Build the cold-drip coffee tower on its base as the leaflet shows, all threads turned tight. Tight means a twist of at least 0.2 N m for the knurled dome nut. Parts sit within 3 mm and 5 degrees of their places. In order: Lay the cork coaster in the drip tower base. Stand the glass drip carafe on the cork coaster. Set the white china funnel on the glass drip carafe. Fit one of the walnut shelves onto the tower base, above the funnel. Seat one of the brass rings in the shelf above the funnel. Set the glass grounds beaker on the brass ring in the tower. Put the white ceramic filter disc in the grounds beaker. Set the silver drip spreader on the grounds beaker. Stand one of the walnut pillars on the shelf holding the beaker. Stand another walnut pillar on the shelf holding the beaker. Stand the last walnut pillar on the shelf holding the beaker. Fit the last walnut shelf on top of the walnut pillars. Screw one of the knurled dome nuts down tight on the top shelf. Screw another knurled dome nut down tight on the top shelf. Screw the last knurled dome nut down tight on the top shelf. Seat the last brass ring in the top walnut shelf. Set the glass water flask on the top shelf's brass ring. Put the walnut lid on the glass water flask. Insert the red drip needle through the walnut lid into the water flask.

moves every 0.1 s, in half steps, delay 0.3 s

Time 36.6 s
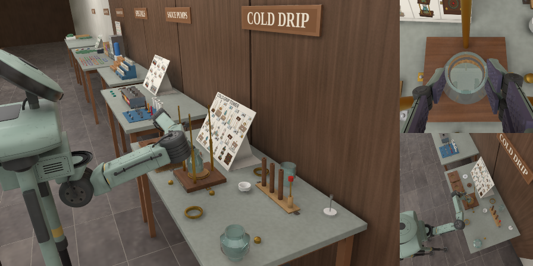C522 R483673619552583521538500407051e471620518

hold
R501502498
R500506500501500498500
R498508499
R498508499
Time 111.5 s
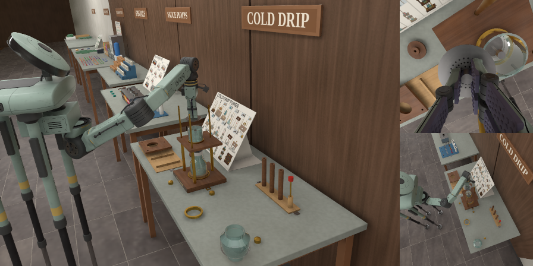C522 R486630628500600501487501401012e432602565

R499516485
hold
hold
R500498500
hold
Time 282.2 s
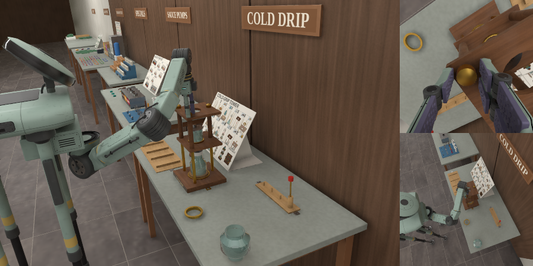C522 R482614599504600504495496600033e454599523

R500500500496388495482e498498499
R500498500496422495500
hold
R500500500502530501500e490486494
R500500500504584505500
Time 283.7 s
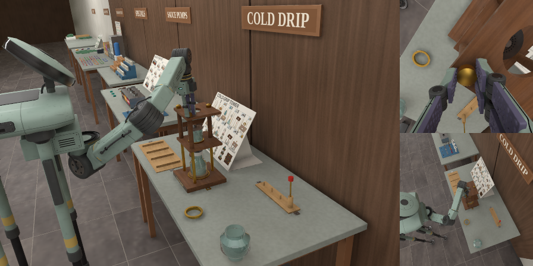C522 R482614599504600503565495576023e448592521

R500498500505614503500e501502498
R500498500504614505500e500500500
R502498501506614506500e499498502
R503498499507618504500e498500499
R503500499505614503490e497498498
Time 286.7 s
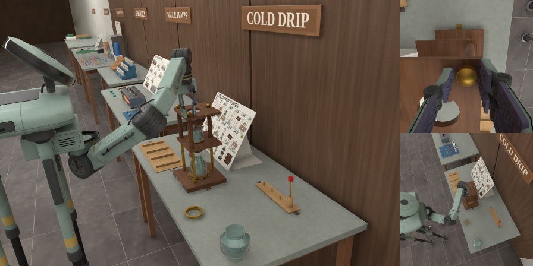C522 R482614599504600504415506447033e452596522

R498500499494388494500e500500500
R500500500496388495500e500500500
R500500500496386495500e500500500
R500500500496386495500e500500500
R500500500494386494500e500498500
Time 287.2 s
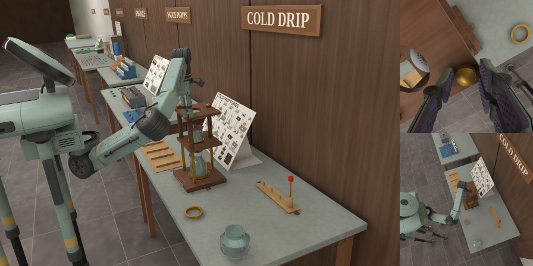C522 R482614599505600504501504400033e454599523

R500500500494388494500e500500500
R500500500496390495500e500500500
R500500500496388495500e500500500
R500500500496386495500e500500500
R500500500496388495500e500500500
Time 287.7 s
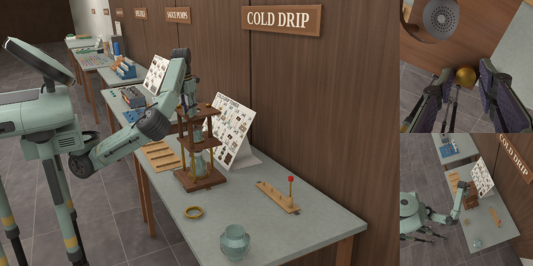C522 R482614599505600504586498449033e454599523

R500500500494386494500e500500500
R500500500494388494500e500498500
R500500500494386494500e500500500
R500500500495388497500e500500500
R500500500495394497482e499500502
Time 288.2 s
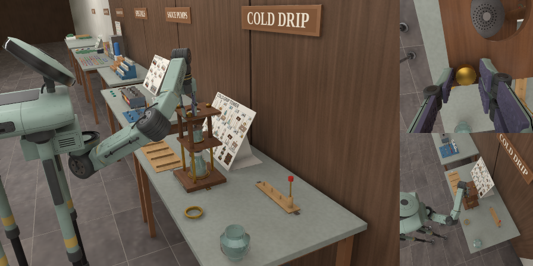C522 R482614599505600504588494547033e454599523

R500500500497426496500
R500500500499468497500e498498499
R500500500502530501500
R502500501503582504500
R502500501504610505500
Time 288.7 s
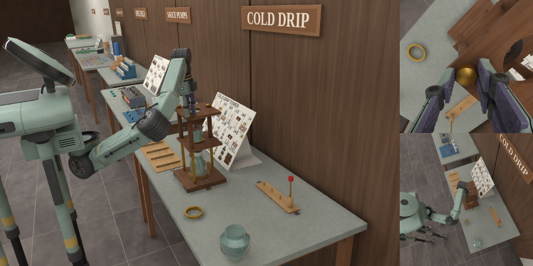C522 R482614599505600504533494594025e454599523

R502500501505616503500
R502500501507616504500e483480493
R502500501507612504500e493490496
R502498501507614504500e499498497
R502498501505616503500e500500500
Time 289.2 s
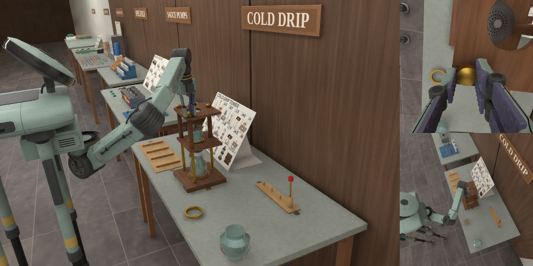C522 R482614599504600503594495534024e448592521

R502498501505614503500e497498501
R503498499504614505500e502502501
R503498499504614505500e500500500
R503498499505612503500e501502498
R501500498505612503500e501504498
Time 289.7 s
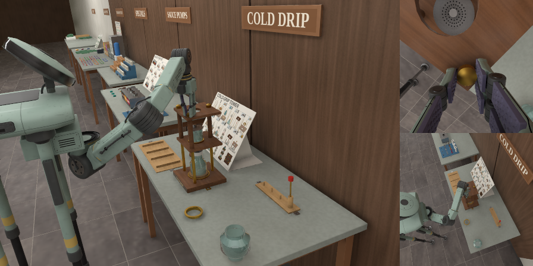C522 R481614599504600504578499437023e448591521

R501500498507612504500e497498496
R501500498506614506500e501502498
R501500498506614506500e501500498
R501500498506616506500e501502498
R501500498505614503500e501504498
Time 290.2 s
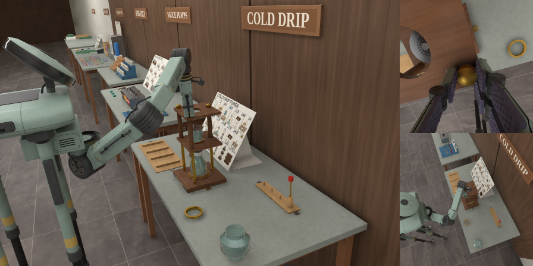C522 R482614599505600503488504401023e448591521

R501500498505612503500e498500499
R501498498506612506500e489486496
R500498500506612506500e489486496
R500498500504608505500e494492499
R500498500503574502500e497498501
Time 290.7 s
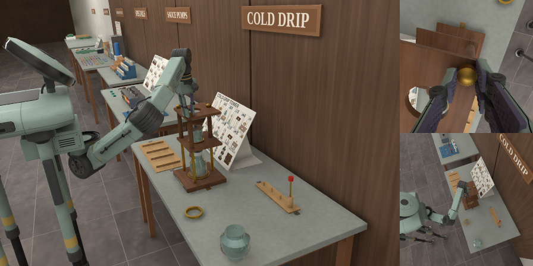C522 R482614599504600504409505459023e447591521

R500498500502540501500
R500498500502516501500
hold
hold
hold
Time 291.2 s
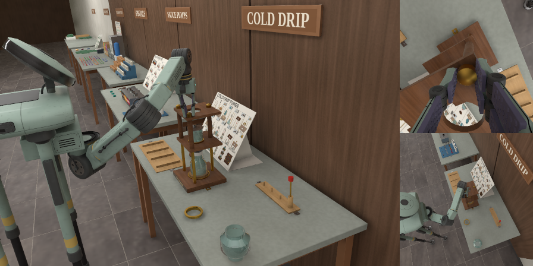C522 R482614599505600504401504516023e446589521

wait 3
R500496500
hold
hold
R500496500500500500510
R500496500500494500500
R500496500498458499500e518518505
R500496500495418497500
R500496500496398495500
R500498500496396495500
R500498500496396495500
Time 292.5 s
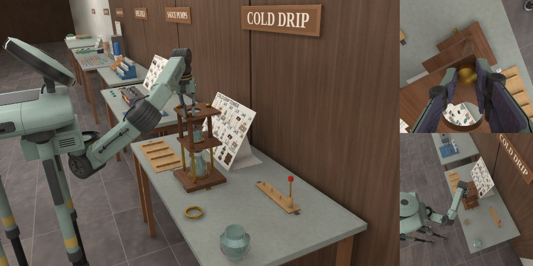C522 R482614599504600504400504496023e449592521

R500502500496394495500e515522506
R500502500496394495500e506510501
R498500499496394495500e502502501
R500500500494394494500e500500500
R500500500494392494500e500500500
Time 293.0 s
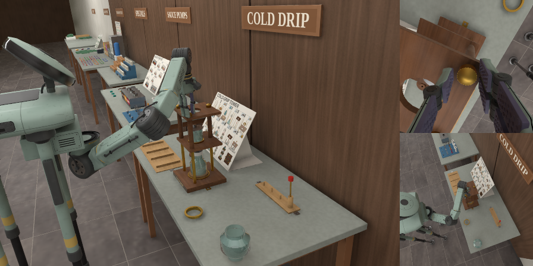C522 R482614599504600504453506412033e453598523

R500500500496396495500e500500500
R500500500496394495500e498500499
R500500500496394495500e498500499
R500500500496394495500e500500500
R500500500496392495500e501500498
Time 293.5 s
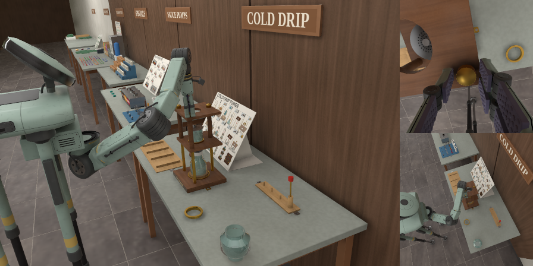C522 R482614599505600504536502407033e453598523

R500500500496400495482e502500501
R500500500497428498500
Re499498502
R500500500502526501500
R500500500503576502500
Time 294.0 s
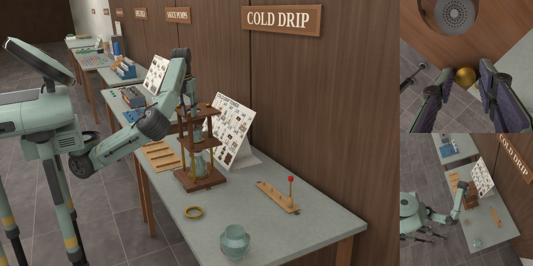C522 R482614599505600504596496472030e454599523

R500500500504598505500
R500500500504602505500
R500498500504604505500e484478496
R500498500504600505500e494490499
R500498500506602506500e500500500
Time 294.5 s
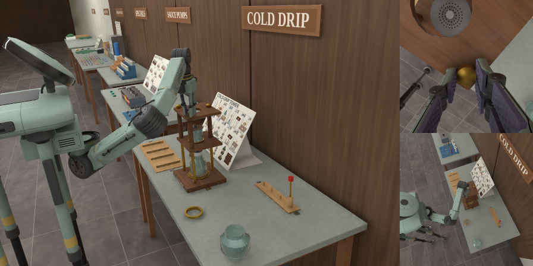C522 R482614599505600504574499433023e449592521

R500498500506602506500e498500499
R500498500507606504500e503506499
R500498500505600503500
R501500498503572504500e494492499
R501500498501538503500
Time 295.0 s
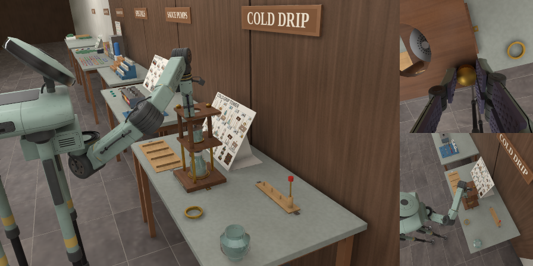C522 R482614599504600504493504400024e448592521

R500500500502516501500
hold
hold
R500500500502540501500e508510502
R500500500503582504490e510512503
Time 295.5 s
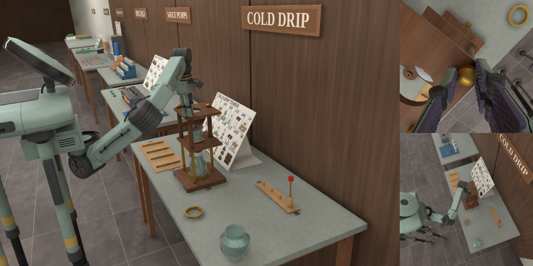C522 R482614599504600504450505413023e447590521

R500500500504602505500e503504499
R500500500507602504500
R501500498505604503500e487486495
R500500500505598503500e494494499
R499500502503570502500
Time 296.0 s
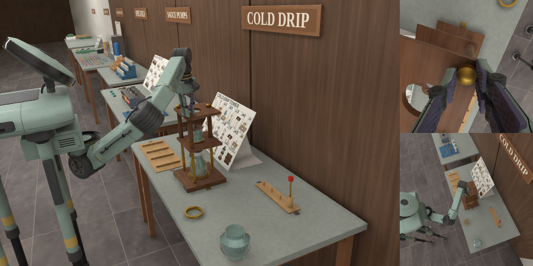C522 R482614599504600503412505452024e447590521

R501500503502538501500e500498500
R500500500500518500500
hold
hold
R500500500500502500510
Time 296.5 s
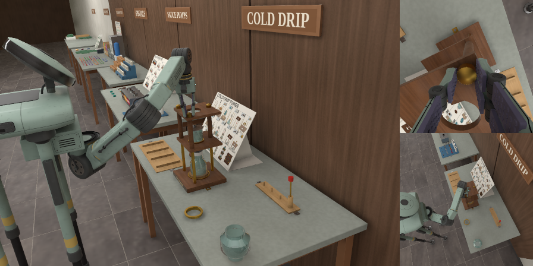C522 R482614599504600504401504511023e447589521

R500500500500496500500
R500500500498460499500
R500500500497420496500
R500500500496398495500e528536507
R500500500494392494500
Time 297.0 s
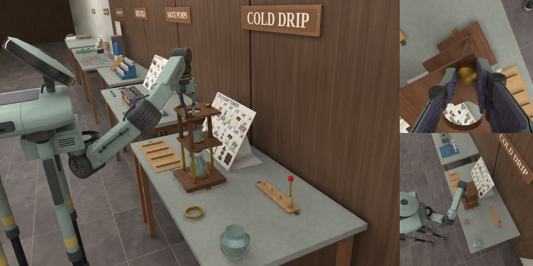C522 R482614599504600504400504508031e447590521

R500502500496394495500
R500502500496398495500e513520505
R500500500496394495500e504506505
R500498500494396494500e500498504
R500500500494396494500e499498502
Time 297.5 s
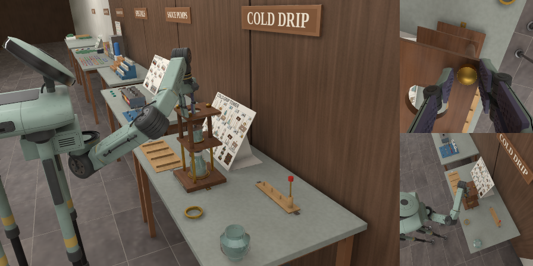C522 R482614599504600504433506426033e453598523

R500500500496394495500e500500500
R500500500495394497500e500500500
R500500500495402497482e500500500
R500500500497430496500
R500500500499464497500
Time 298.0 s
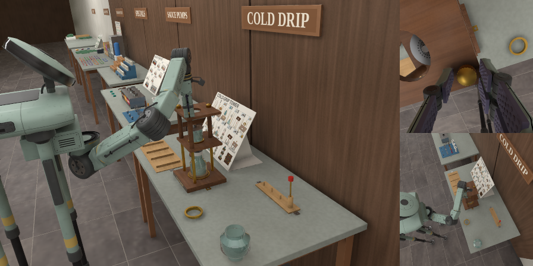C522 R482614599505600504521503402033e453598523

R500500500500484500500
hold
R501500498500500500500
hold
hold
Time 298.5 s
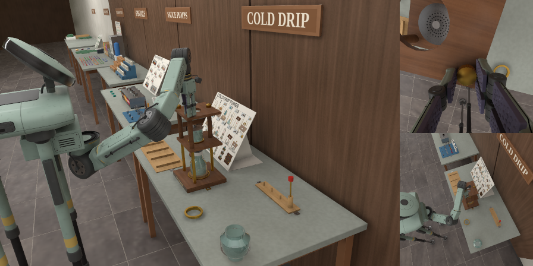C522 R482614599504600504561501421024e454599523

hold
R500500500502542501500
R501500498503582504500
R501500498504602505500
R501500498503604504500
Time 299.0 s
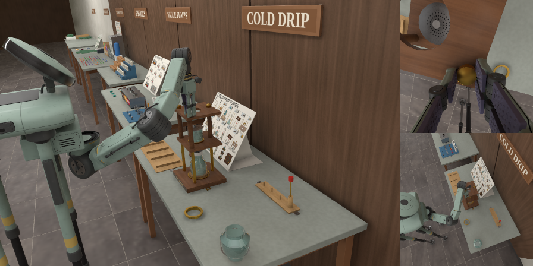C522 R482614599505600504553501415024e453598523

R501500498504604505500e481474494
R500500500504598505500e490488497
R503500499503572502500
R501500498502538501500
R501500498502516501500
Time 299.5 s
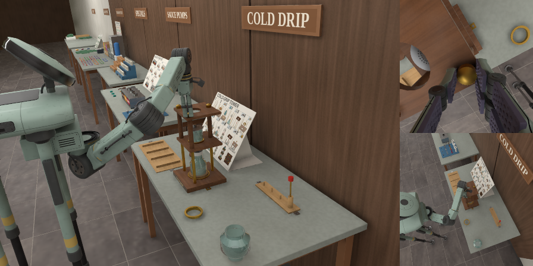C522 R482614599504600504466505406024e448591521

hold
hold
R500500500502540501500e510512503
R500500500503582502500e506506501
R500500500504600505500e502504501
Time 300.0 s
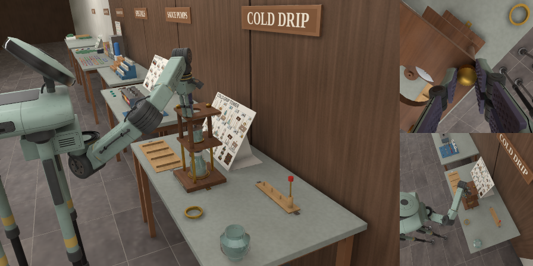C522 R482614599504600504450506413023e447590521

R500500500505604503500
R500500500504602505500e488486498
R500500500504598505500e495492497
R500500500503570502500
R501500503503540499500e498498499
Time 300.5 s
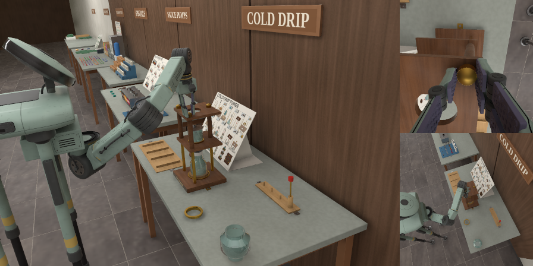C522 R482614599504600503403505477024e447590521

hold
hold
hold
hold
hold
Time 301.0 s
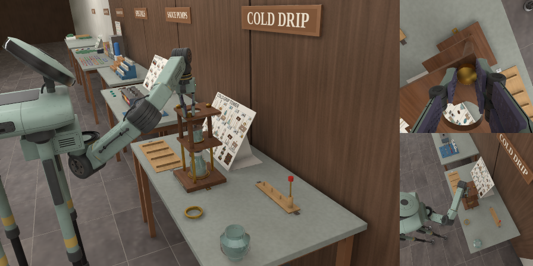C522 R482614599505600504401504512023e447589521

R501500498500500500490
R501502498
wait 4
R501502498500500500512
hold
hold
hold
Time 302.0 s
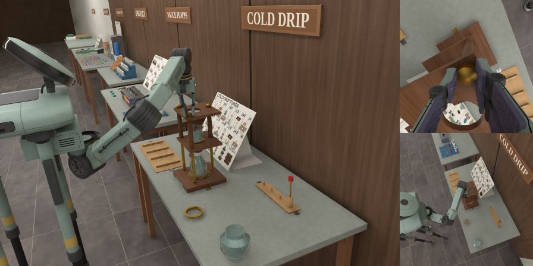C522 R482614599505600504401504512024e447590521

hold
hold
R498486499
R497464496e503498511
R495470484503494499500e506510497
R498510462505482498500
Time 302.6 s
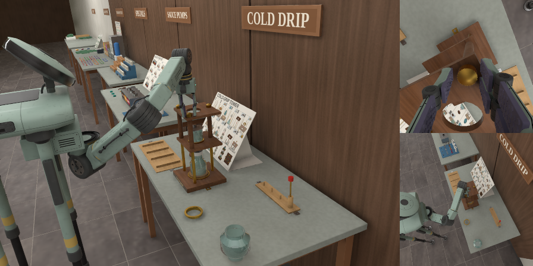C522 R482614599505600504401504512035e446589521

R500552443503474499540
R501578436500468500540
R499590440498468499540
R498596442496468500540e490554431
R498594442494468499540e480540437
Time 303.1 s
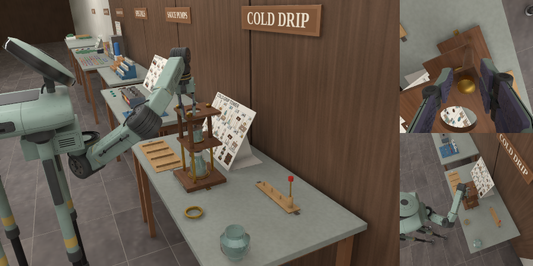C522 R481616590505600507400505498036e447598510

R498596442494468499540e481548439
R499596444496470500540e483552445
R499600444495470502534e471536445
R498596446493468501500e468530450
R496596445494468499500
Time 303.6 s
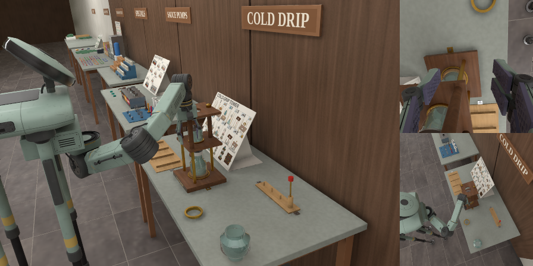C522 R481641575505600504405506469075e443612493

R498598446494468499500
R499596444494470499500
R498596446496470500500
R498598446496470500500
R498596451494472499500
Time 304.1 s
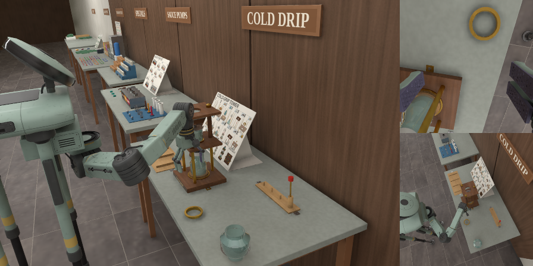C522 R480667560504600500418503443105e436624481

R499586456494476499500
R497574464496480500500
R498556474496484500500e482534483
R500534484498490499500
hold
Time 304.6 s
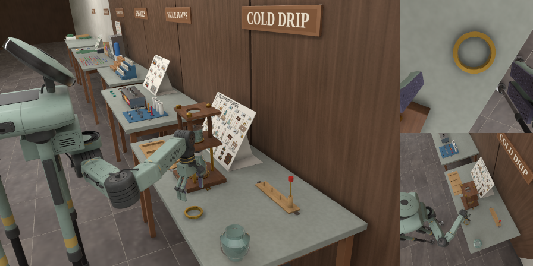C522 R480691548505600497435501424105e429636473

hold
hold
hold
R500518500
R500536500
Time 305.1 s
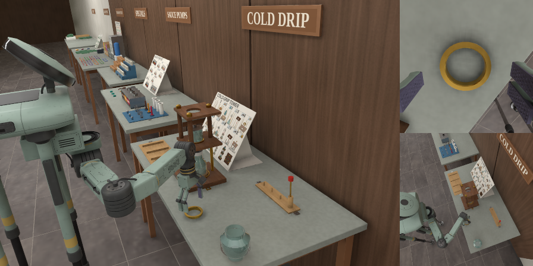C522 R480697545505600496439500420105e427639472

R500544500
R500534500
R502520501
hold
R500500500
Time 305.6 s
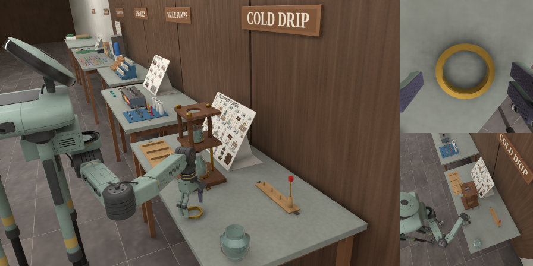C522 R480705545505600496439500420105e427643472

R500498500500500500465
hold
R500500500
hold
hold
hold
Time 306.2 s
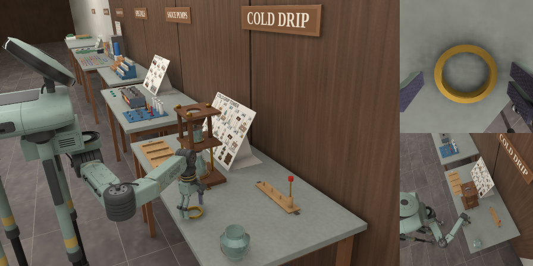C522 R480706545505600496439500420099e427643472

hold
hold
R500496500
R500478500500500500490
R500456500
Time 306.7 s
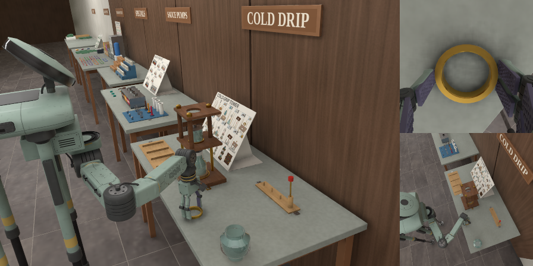C522 R480706545505600496439500420078e427643472

R500450500
R500456500
R500476500
hold
hold
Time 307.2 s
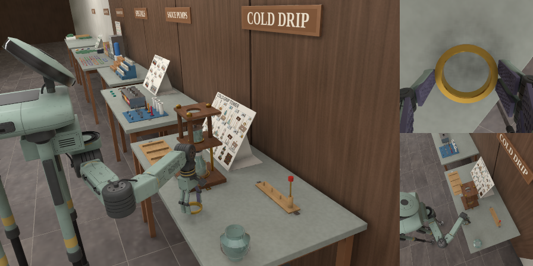C522 R480698545505600496439500420078e427639472

R505476507500494500500
R510448515500486500500
R517422523498476499500
R522410530498468499500
R525400537500464500500
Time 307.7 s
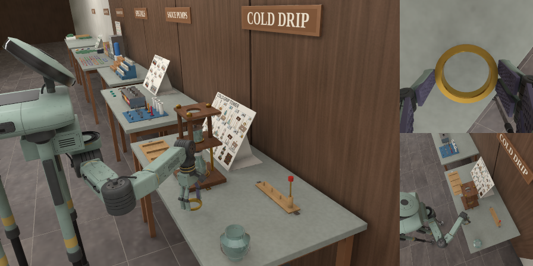C522 R481693546505600496442500419078e429635473

R525398537502462501500e530442537
R526398540500460500500e524430539
R526400540500460500500e523436540
R525400541500462500500
R525402541500462500500
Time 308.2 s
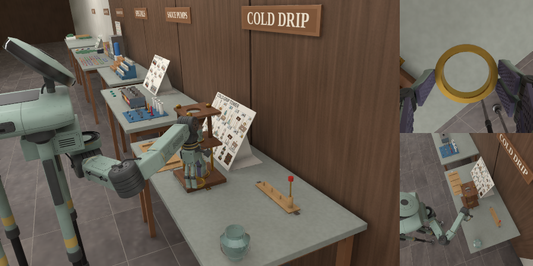C522 R487666555506600498472500404078e436621482

R525400541501462498500
R526400544501462498500
R527400547502462497500
R526402549502462497500
R524402552505462496500
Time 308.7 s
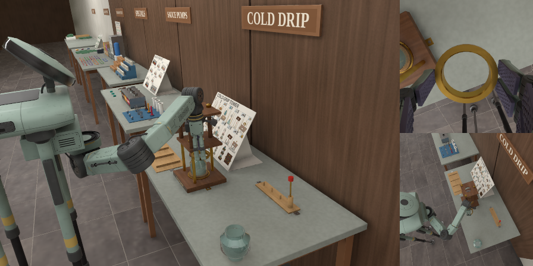C522 R493642565506600500504500400078e444609495

R521406557506462494500
R517416569507462492500
R509426583507462492500
R500446596506464494500
R489464606503464495500
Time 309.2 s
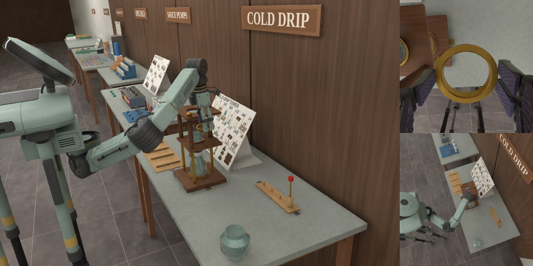C522 R499616579508599506538503408078e450599513

R476486606500466496500
R462500605498466499500
R451514592495468502500
R448522574491474504500
R457524549491480504500
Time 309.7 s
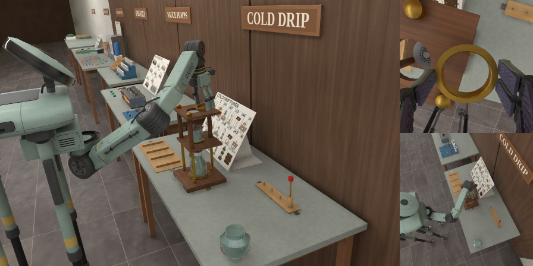C522 R497606605509599511566503425078e454595534

R472522530492488502500
R488514514496494503500
hold
R500498500
hold
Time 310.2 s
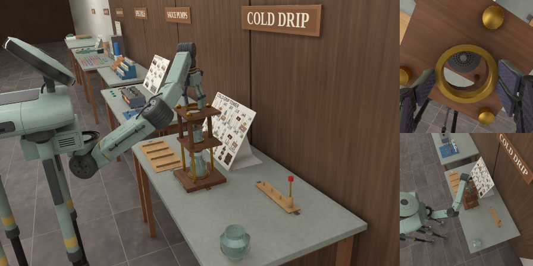C522 R486612620505600505579499439078e455595543

hold
R497502501
R497506501
R500510500
R501512498
R500512500
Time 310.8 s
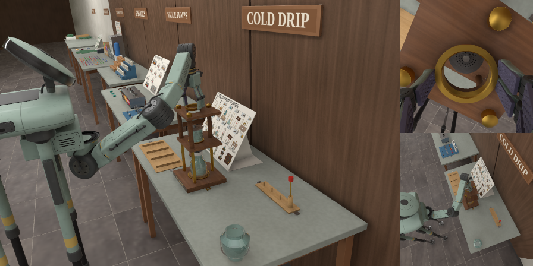C522 R486612620504600505579500439078e456596543

R500512500
hold
hold
hold
R499500502498500499512
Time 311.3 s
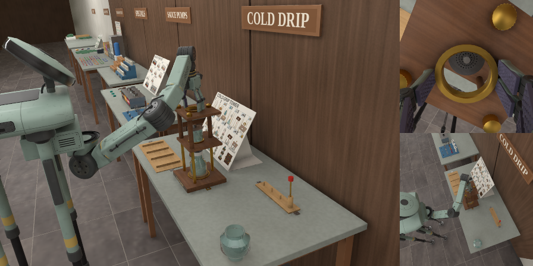C522 R486616620504600505579500439078e457597542

hold
R500500500500500500500
hold
hold
hold
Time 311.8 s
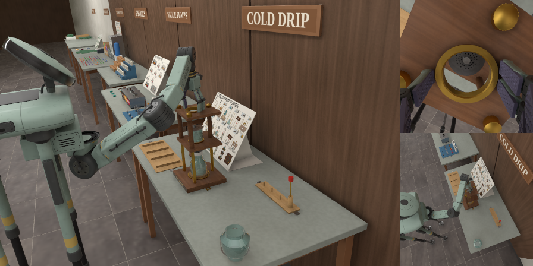C522 R486616620504600505579500439089e456597542

R501488498e500502504
R501468494501500498500
R511460476505504496500
R526466448511508492500
R541482422515512490530
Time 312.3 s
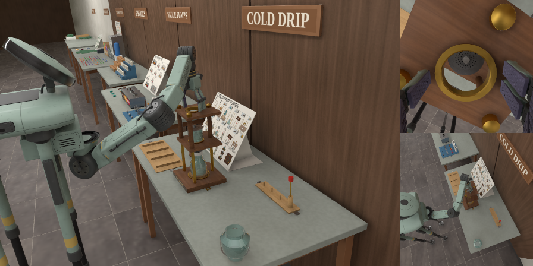C522 R486613619504600505579500439090e456597543

R548494410516514488500
R548504410513514489500
R550512406510514490500
R546520404510514490500
R541526406509514489500
